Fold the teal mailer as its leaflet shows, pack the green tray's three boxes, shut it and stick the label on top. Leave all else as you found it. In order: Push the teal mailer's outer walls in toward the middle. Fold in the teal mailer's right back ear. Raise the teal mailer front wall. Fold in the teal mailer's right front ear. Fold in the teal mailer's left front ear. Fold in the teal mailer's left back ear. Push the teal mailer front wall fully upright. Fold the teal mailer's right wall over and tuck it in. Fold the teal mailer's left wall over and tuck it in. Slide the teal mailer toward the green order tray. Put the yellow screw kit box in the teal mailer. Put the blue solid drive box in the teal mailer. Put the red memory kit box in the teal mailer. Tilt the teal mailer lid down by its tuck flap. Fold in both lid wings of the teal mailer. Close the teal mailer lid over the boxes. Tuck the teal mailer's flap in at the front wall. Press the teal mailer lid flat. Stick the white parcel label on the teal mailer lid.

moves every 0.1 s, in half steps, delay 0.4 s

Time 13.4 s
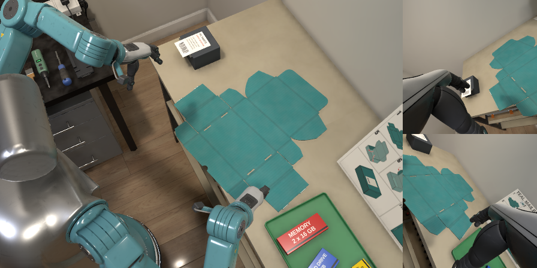C562 R508756328500600500566500575096t515488623i521606624m504606625e474753256 L439725420500600500434500424096t515512623i521394624m504394625e365689444

hold
R500494500 L500494498e504504501
R498480500e500486502 L498478498e510512501
R498462498e500470502 L498462498e512508498
R498450498e500456500 L498450498e513500494
R500444498500500498500e503446496 L498444498e512494490
R500450500e503448496 L500450500502500500500e510492489
R500458502500500500500e500454498 L502460502e508492489
R502462502e498456498 L502466502500500500500e508496489
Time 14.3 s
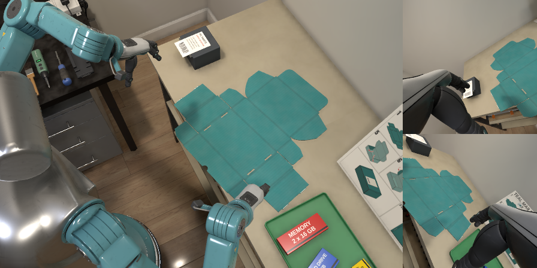C562 R507750327500600500566500576096t515488623i521606624m504606625e474749257 L439719419500600500434500424096t515512623i521394624m504394625e366690444

R502472500e492464497 L502474502e507502491
R502490500500500502500e494482499 L502490502e511516494
Le511520495
hold
L500498500500500500500
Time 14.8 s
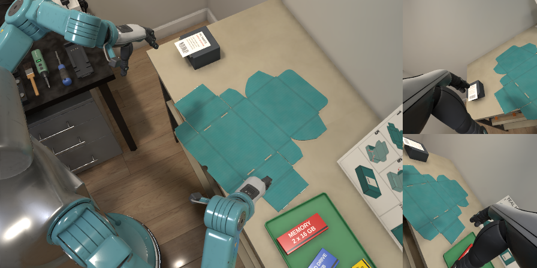C562 R508737328501600500566500575096t515488623i521606624m504606625e474736256 L439707419500600500434500425096t515512623i521394624m504394625e369688441

hold
B500500499
B503501491
B508502477
B514504461
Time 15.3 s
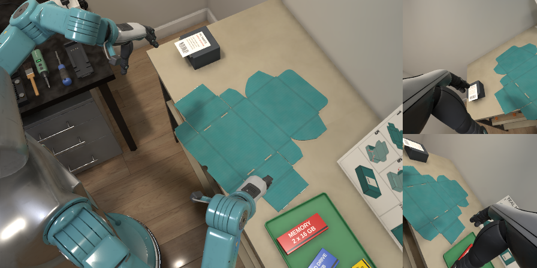C562 R508737328500600500566500575096t515488623i521606624m504606625e474734256 L439706420500600500434500425096t515512623i521394624m504394625e371691440

B518505447
B521506437
R500500500 B523506433
B524506432
B522505436
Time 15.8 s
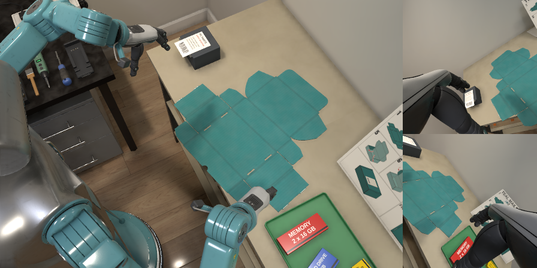C562 R509737319500600500572500570096t515488623i521606624m504606625e470733252 L449706417500600500428500430096t515512623i521394624m504394625e380691442

B519504444
B515504457
B509503471
B504501487
hold
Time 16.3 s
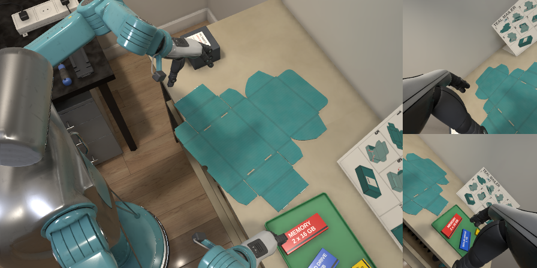C562 R510737294500600500587500550096t515488623i521606624m504606625e456734238 L476706404500600500413500450096t515512623i521394624m504394625e414691445

hold
hold
hold
hold
R515520538508506503500 L499534518492494497500e479506531
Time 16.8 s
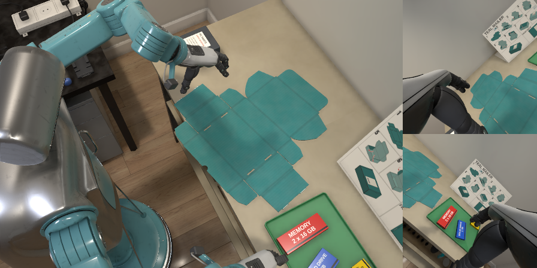C562 R509737286500600500590500543096t515488623i521606624m504606625e449734234 L483706398500600500410500457096t515512623i521394624m504394625e428691444

R529542577515512506500 L501568538487488492500e457514562
R535550594517516507500 L501584551483484492500e448514567
R535550594517516507500e542502528 L499584548483484492500e451532560
R535552592519516507500e544530549 L497582546483484492500e456552552
R535552594520516505500e541552565 L499584546483486492500e455562544
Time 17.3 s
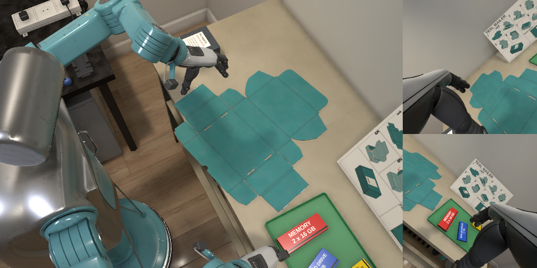C562 R511740292498600504591500541096t515488623i521606624m504606625e450733234 L483711400502600497411500454096t515512623i521394624m504394625e426691446

R535550596520516505500 L501584547483486492500e454566538
R535550596520514505500 L499584546483484492500e451572533
R535552594519514507500 L499582546483484490500
R533552594519516507500 L499584546483484490500
R533552596518516505500 L499584546483484492500
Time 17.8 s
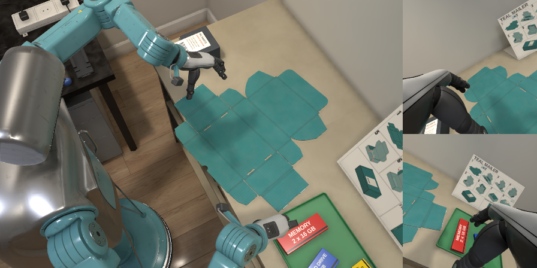C562 R520754317493598519596502527096t515488623i521606624m504606625e461736244 L483733413511598483418499442096t515512623i521394624m504394625e413702461

R535552596518516505500 L499584546483484492500
R535552596520516505500 L499584546483486490500
R533552594519516507500 L499584546483486490500e450536509
R533552594519516507500 L497584546485484492500
R535552594518516505500 L497584546485484492500
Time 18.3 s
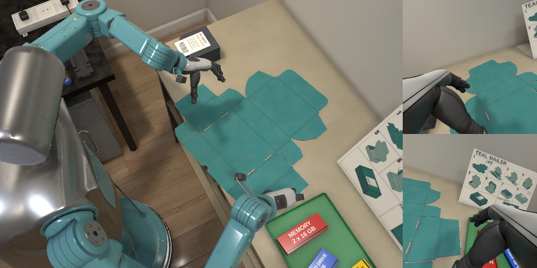C562 R529767342491593536599504514096t515488623i521606624m504606625e468750265 L483755424523593470428496431096t515512623i521394624m504394625e400718468

R533554596518516505500 L499584546483484492500
R530548589518516505500 L500576542483486490500
R518530557512510504500 L498548526491490493500
R507512521 L499518510
R502500502
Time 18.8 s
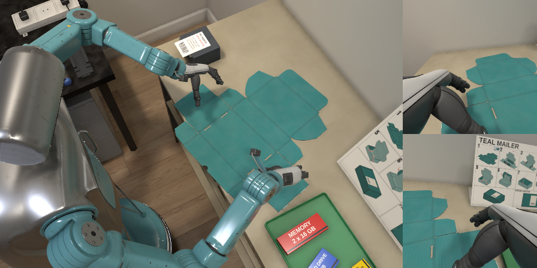C562 R538781367491585552599510502096t515488623i521606624m504606625e469756288 L483778436535585461437490423096t515512623i521394624m504394625e387729470

L500500498
hold
Le497514495
Le490532486
Le487544478
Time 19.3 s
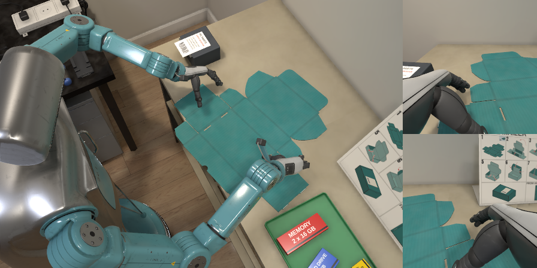C562 R541786377492581558599512497096t515488623i521606624m504606625e468756299 L484786441541581458441488420096t515512623i521394624m504394625e382734469

Le488548474
Le488548470
Le491548466
L500500500500500500500e491548462
Le494550459
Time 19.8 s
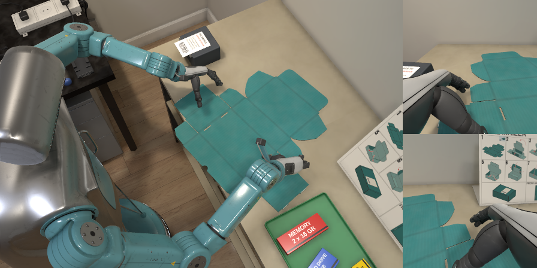C562 R541786377492581558599512497096t515488623i521606624m504606625e468757299 L484786441540581458441488420096t515512623i521394624m504394625e381740466

Le496546457
hold
Le500512486
hold
hold
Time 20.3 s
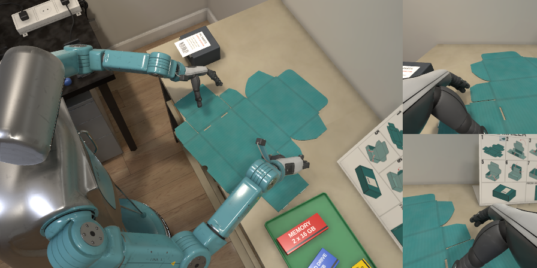C562 R541786377492581558599512497096t515488623i521606624m504606625e468757299 L484786441540581458441488420096t515512623i521394624m504394625e378753457

hold
R498522502 L503522505t500497501i500503501m500503500
R498542502500502500500 L505542507t500492501i500508501m500509500
R496544501 L503544505t500489501i500511501m500512500
R492532497500500500500 L500532498t500488500i500513500m500512500
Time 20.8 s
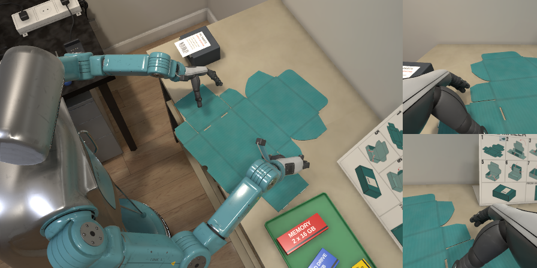C562 R541786377492581558599512497096t515488623i521606624m504606625e468757299 L484786441540581458441488420096t515512623i521394624m504394625e378756453

R470518486498492500500 L490518482502512502500t500489500i500511500m500512500
R449506473494484501500 L482508471501524504500t500488500i500511500m500512500
R451500465494480501500 L481500477503528507500t500487500i500512500m500512500
R461500462493480503500 L487500490503530507500t500496500i500502500m500501500
R466502459493480503500e500496445 L492502497503530507500t501483498i500510499m500505499
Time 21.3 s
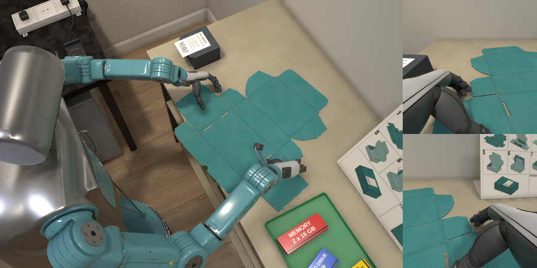C562 R539794377492581557599512497096t515488623i521606624m504607625e466759300 L484794441540582458440488421077t515500624i521408625m504407625e378758451

R464502456493480503500m499497501 L494502497503530507500t502469494i500519497m500510498
R460500454492480503500 L493502495503530507500t503459488i499527494m500515497
R460500454492480503500m499496501 L495500493503530507500t502471491m500515498
R460500454493480503500 L495498493503530505500t498522504i500487502m500497502
R462502456493480503500 L495498493505530505500
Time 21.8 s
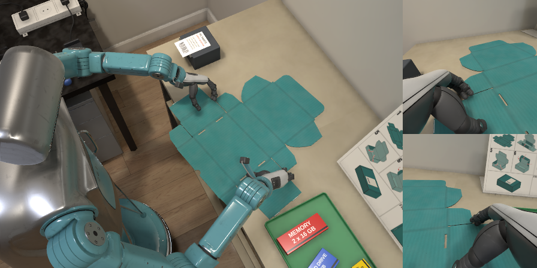C562 R527794367482585550598513513096t515488623i521606624m505608625e463761287 L480795437523585452422487438049t516483624i521421625m504417625e377754456

R465502461493480503500 L497500493505530505500t498530507i501482504
R469502463492480501500 L499502496505530505500m500495501
R476502470492480501500m498498500 L501504496505530505500m500496501
R485500476494480501500 L502504498505528505500m500496501
R504502488496488501500 L511504508504518503500m499496501
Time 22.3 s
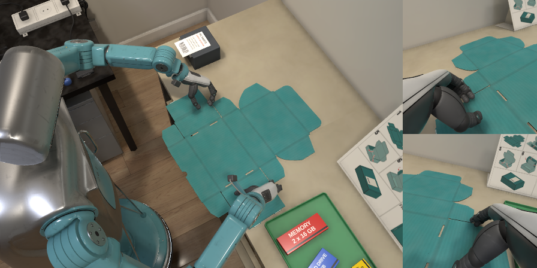C562 R517794355473587541594515530096t515488623i521606624m505606625e461759273 L478795435505588452409484462037t515477624i521425625m504425625e380750459

R523502497498496502500 L518504517m499495501
R520502503 L514504514
R512500502 Lm499495502
Rm499503500
Lm499495502
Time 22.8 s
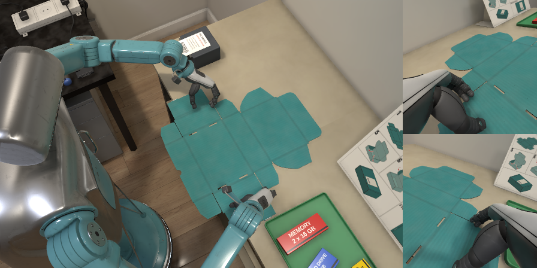C562 R513794348469589532589516543096t515488623i521606624m504604625e461756266 L478795436493589456403483482047t515485624i521422626m505424625e386747460

Rm500503500
Rm500504500 Lm499494501
R506496503 L499494504
R511486506m500504500 L501474504
R513482506m500501500 L503466505
R508488503m501499500 L502476502m501503500
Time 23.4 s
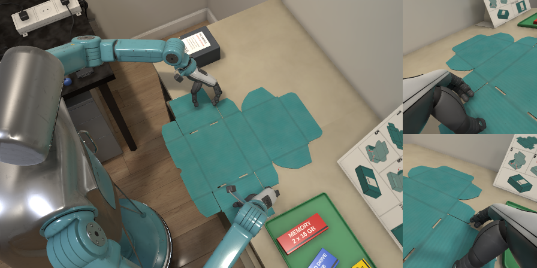C562 R515794348468589532589517543096t515488623i521606624m503604626e462755267 L480794437493589456403484482047t515485624i521422626m504423625e387746460

R502496502 L505494509m501504499
R502500502 L511506520
R500510502 L513512522m500502499
R498522502 L510516516m500501500
R498524502 L505520509e506498499
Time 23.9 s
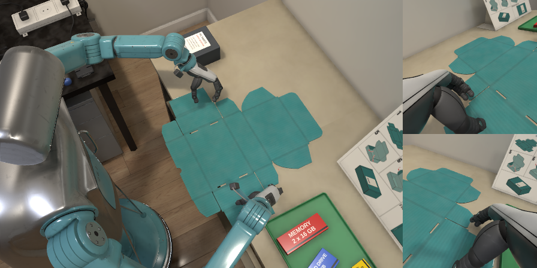C562 R517791349468589532589517543096t515488623i521606624m504607626e464754268 L480789438493589456403483481050t515485624i521422626m504418626e387744461

R498514502 L502528502
R486508498 L492526489
R466508497m499501500 L475516464
R462508495 L467508459
R475506492m498497501 L476508470
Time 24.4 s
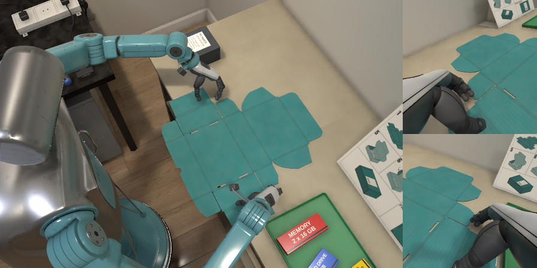C562 R517794350468589532589516543096t515488623i521606624m505606625e463755269 L482793442493589456403483481048t515485624i521422626m504422625e390744460

R499506492m498496501 L494508489
R519506497m498495501 L509508507
R524506499m498495501 L512506512
Rm497498500 L509506509m499496502
Lm499495502
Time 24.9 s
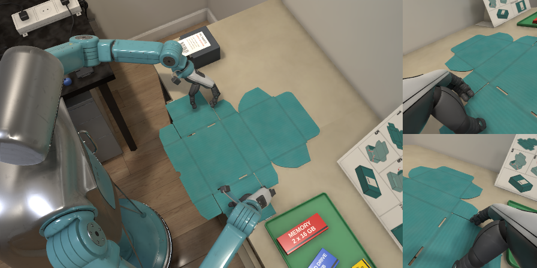C562 R512794349469589532589515543096t515488623i521606624m505610625e460756266 L478795435494590456403484481048t515485624i521422626m504422625e385746460

Rm497504500 L500504502m499493502
R503506496m497504500 Lm499492502
R510496497501504510500m497505500 L501492504t500495500i500505500m499503501
R526480502507508521500m497506500 L503470505m500503501
R538468505514512530500m497505500 L506456503t500495500i500505500
R539462508518514533500m500501500 L502458498t500496500i500506500m500506500
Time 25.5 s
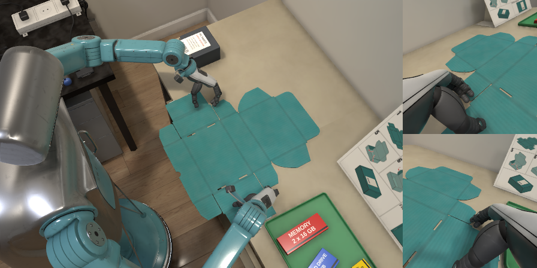C562 R515794349469589532589516543096t515488623i521606624m505602625e462756267 L480795437493589456403484482046t515485624i521422626m504426624e387746460

R535468509520514531500m502499500 L495472489501502496500t500496500i500506500m500505500
R531480510520516527500 L489484476501504490500t500496500i500506500m500505500
R529492510521518525500 L482496457505504482500t500496500i500506500m500506500
R527498510521518525500 L473504435508506473500t500496500i500506500m500506500
R525502510521520523500 L467506422510508469500t500496500i500506500m500506500
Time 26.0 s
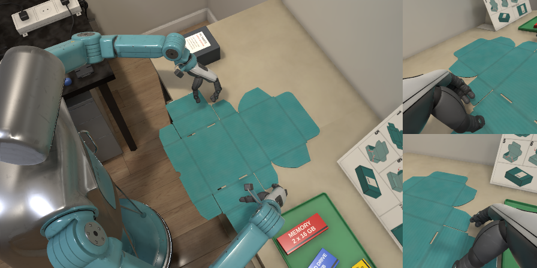C562 R521788350455579542588529538096t515488623i521606624m502608626e467753272 L480788437493589456403483481036t515480624i521428626m504429626e388744461

R523502511521520523500 L465504418509508467500t500495500i500506500m500506500
R523504511521520523500 L466504416509508467500t500495500i500506500m500506500
R524504514521520523500 L465506418509510465500t500495500i500506500m500506500
R524506514521522523500 L465506418509510465500t500495500i500506500m500506500
R522506513521522523500 L465506418509510467500t499495500i500507500m500506500
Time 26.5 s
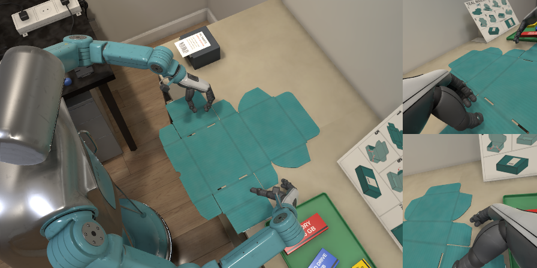C562 R528785354447556563584544532096t515488623i521606624m504607626e470753279 L476787425508592462401502486022t516474624i521437626m504438626e378748461

R522506513521520523500 L467506419509508467500t499495500
R522506513521520523500 L467506419511508465500t500495500i500504499
R522504513521520523500 L465506420511508465500t500495500
R522504513521520523500 L465506420511508467500t500495500
R517504510516516516500 L471510433508508473500t500495500
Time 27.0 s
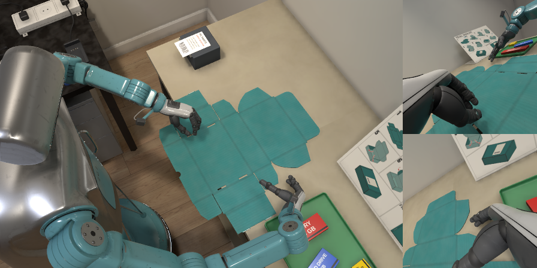C562 R535785358451530582578556526096t515488623i521606624m504607626e471754286 L467788403533588468406534495006t516467624i521446626m504447626e364759452

R507504505509508507500 L482514453505506480500t500496499i500503499m500502499
R502500502502502502500 L490524474504502488500t502484494i499511496m500506497
L494538487501502494500t504471485i498520490m501510494
L499542496t503477490i498516493m501507496
L500534500500500500500t502487495i499510496m500503499
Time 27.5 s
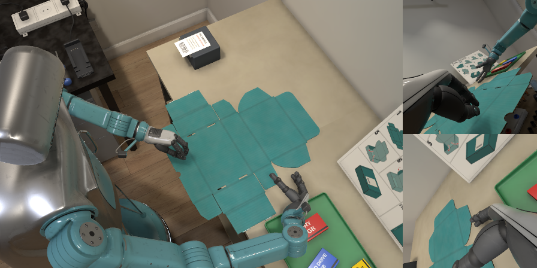C562 R540785362462505592570567525096t515488623i521606624m504607626e472753293 L460789382556578472420560506000t515461625i521449625m504449626e350770432

L502526500t501496498i500504498m499500500
L502524500t501501500i501501500m499498501
L502526502t501498499i499504499m500501500
L502524502
R494500515 L502520500t501495499i499505498m500501500
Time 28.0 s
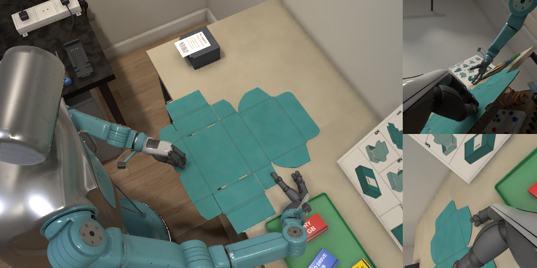C562 R541785362463504593570567525096t515488623i521606624m504607626e472753293 L459797379560575472424564508000t514456623i521450625m505452624e346772424

R480500542 Lt501494498i499505498m500501499
R469500564 Lt501492498i499506498
R464502570 Lt502491497i499507497m501501499
R474500553504500501500 L500486502t502491497i499508497m501502499
R489500523508498503500 L502462502500500498500t502490496i499508496
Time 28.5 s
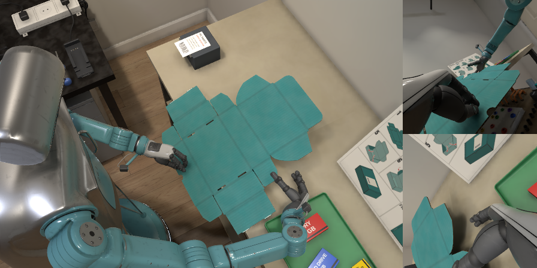C562 R540785363463504593570567525096t515488623i521606624m504607626e472753293 L459803379560575473424564508000t515458624i522450626m504452625e346772421

R500498502511496506500 L508450501t501498499i499503499m499500500
R503498494511496506500 L514452500501500496500t501500499i499502499m499499500
R503498494511496506500 L528462502i500502499e531502521
R503498496512496504500 L548476505501498496500i500502499e550506515
R504500499510498503500 L572486506501498494500e566510503
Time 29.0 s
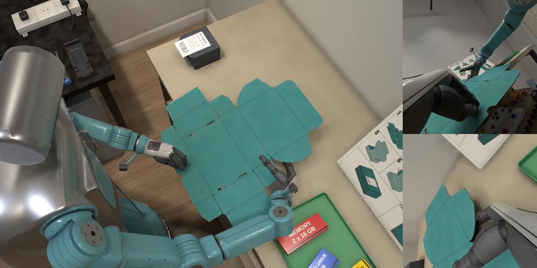C562 R534785376462501593569567527096t515488623i521606624m504607626e468757298 L459800379561575473424565508000t515457623i522450625m505451625e346772422

R502500498 L588492505501498494500t500499500m501501500
L582496504501498494500
L564502503
L542512502
L524522501500500498500
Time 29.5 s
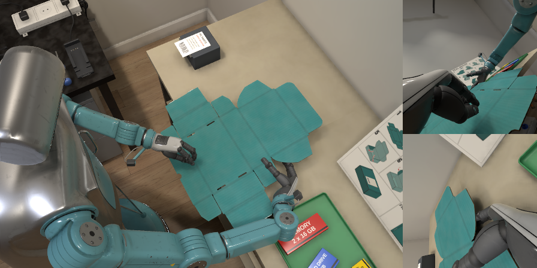C562 R534784375459490591565567536096t515488623i521606624m504607626e470755301 L470791380564573474426567508000t514459623i522449625m504450624e356773426

L510530501
L502534500
L500528500
L500520500t501494498i499506498m500503499
Lt501498500i499506498
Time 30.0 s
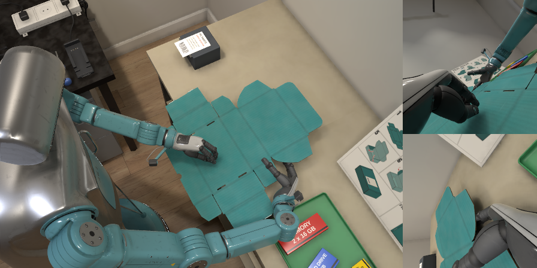C562 R534784375459490591565567536096t515488623i521606624m504607626e471755301 L485793381566571475428569508000t514459623i522449625m505451625e370774423

hold
Li499506498
R493486495505498493500i501498501 Lt501498500i499507498
R474462486511494481500
R459448478512488471500
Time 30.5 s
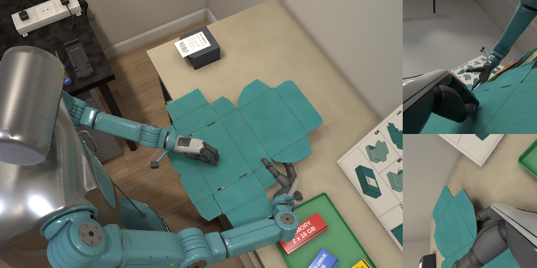C562 R534784375459490591565567536096t515488623i521607624m504607626e471754301 L485797381567570475429571507000t514456622i522448626m504450625e369775420

R455450475509484467500
R455458473505484466500e474518456 L502520502501498504500
R451464473501484466500i499496501
R443472474499486465500 L502522502
R439482475497490465500i499495502 L502522502
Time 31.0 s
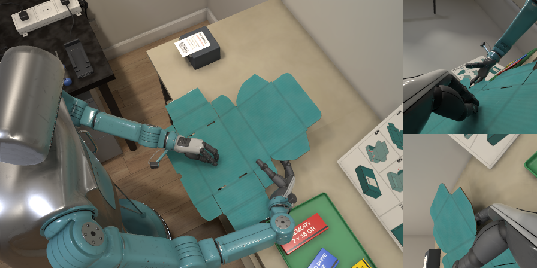C562 R529777372454490588570557543096t515488623i522607624m504607626e465760296 L485796381567569475430571508000t514456623i522449626m504450625e369775421

R435488476492496469500
R428490478484498473500i500495502
R424496477479502481500m500498500
R423504477478506485500m500497500
R425514475480508487500i500499500m501495501
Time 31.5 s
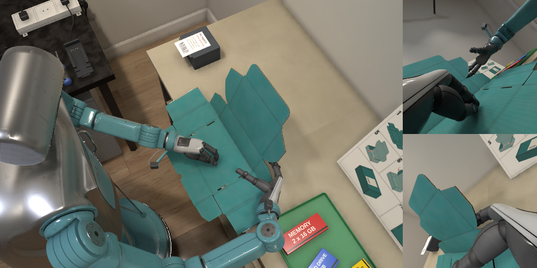C562 R515769365444507582579533552096t515488623i521607623m504608625e456765284 L485796381567570475430571508000t514456623i522449626m504450625e369775420

R429524476479510489500i500502499m500493501
R446522482483508493500i500503499m500493501
R473512492i500505498 Lt501497499m500502498
R511496506498498500500m499495501
R548478519502492498500i500503499 Lt502495498i498508497m500503498
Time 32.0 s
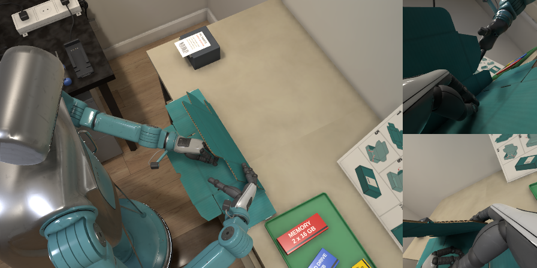C562 R495770358451532581587526543096t515488623i521602625m504610624e441768267 L485797381567570475429570507000t514455623i522449626m504450626e369775420

R573472529502490498500 Lt502494498
R580478534m499500500 Li498509496m500504498
R580488534 Lt502493497i499511495
R578502533m500502500 Lt502492497m500505498
R578516531m500502500 Lt502491496i499512495m501505498
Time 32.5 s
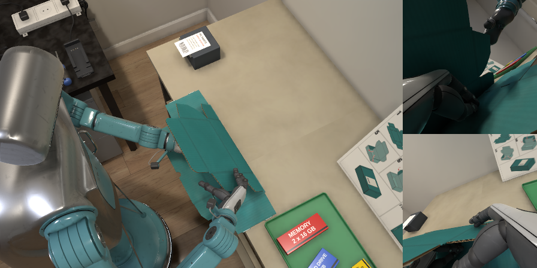C562 R492771358454540579588525540096t515488623i521602625m504603626e439767265 L485797381567570475429570507000t514455623i522449626m504449625e369775420

R575528529m500503500 Lt502494498i499510496m501506498
R569542528 Lt502499500i499507498m501504499
R565556527
R548550521 Lt501499500
R523526511
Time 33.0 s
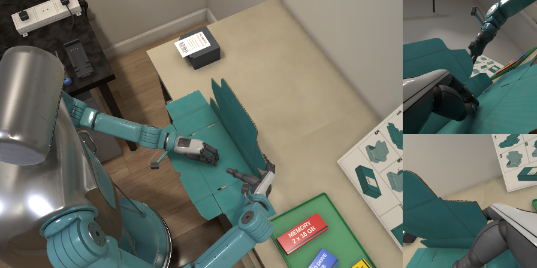C562 R513770366451539578587525542096t515488623i521605624m504604626e457763278 L485797381567570475429570507000t514454622i521448626m504450625e369775420

Li499506498m500502499
R500502500 Lt501497499i499507497
Li499508497m500503498
R500502500500500500500 Lt502495499
R501504496500500498500t500502501i500497501m500498500 Lt501499500
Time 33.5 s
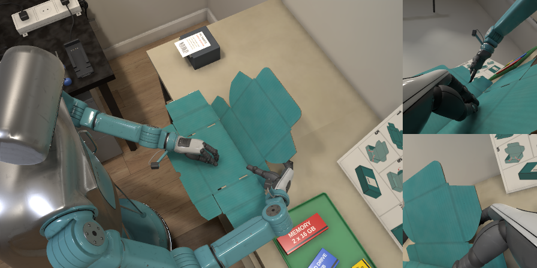C562 R527780372451539578587525542096t515488623i521605624m504606626e465759290 L485797381567570475429570507000t515455623i522448626m504450626e369775420

R495516479496498485500t500508501i500492501m500492499 Lm500504499
R488532458492498471500t500512501i500488501m500489500
R483548447493496465500t500513501i500490500m500488500
R483556447493494467500t500510500m500488500
R484542459495496475500i500494499m500488500
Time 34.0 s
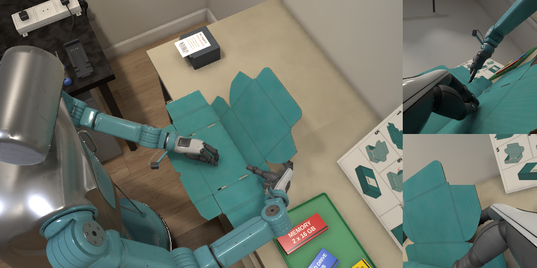C562 R526781371452541578588523542096t515488623i521604625m504605626e465760290 L485797381567570475429570507000t514454623i522448626m504450625e369775420

R482522473498498486500t500502499i500490500m500488500
R473502480t500501498i500489500m500490500
R462490480t500507500i500502500m500495500
R456486486t500511500m500497500
R452486493t500502500i500498500
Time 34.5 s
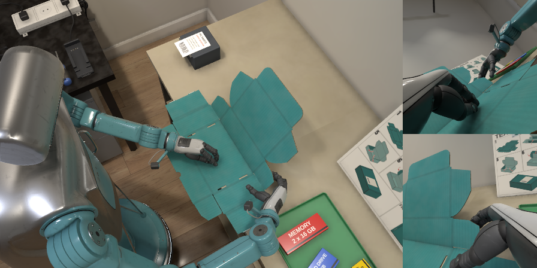C562 R522792359463556574590501544068t515504626i521590626m504587625e456765280 L485797381567570475429570507000t514455623i522448626m504450626e369775420

R457486504t500512499i500485499m500495499
R462490515t501524496i500474497m501490497
R466494527t503536492i500472495m501487497
R470496540t500496500i501501500m500503501
R479500548i501512502
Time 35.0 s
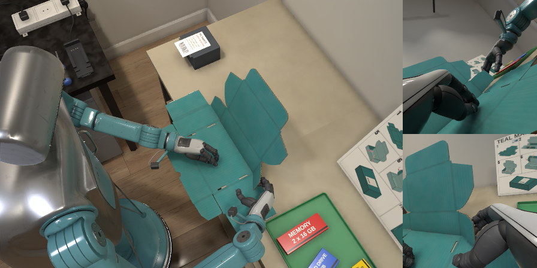C562 R512789356464557573590500544057t515511625i521588626m504579625e447767272 L485797381567570475429570507000t514455623i522448626m504450626e369775420

R488502553i501519503
R500504557i501512501
R510508558i500508500
R520512557i500504500
R525514552i500501500
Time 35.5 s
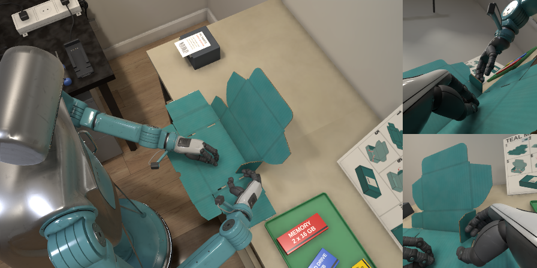C562 R504788364463557574590500544040t516521624i521575625m504576625e443769273 L485797381567570475429570507000t514455623i522448626m504450626e369775420

R520508531i500498500m500501500
R507500507i500495500
R491480477i500495500
R481460451498500498500i500496500
R480446443495496489500m500501500e485496447
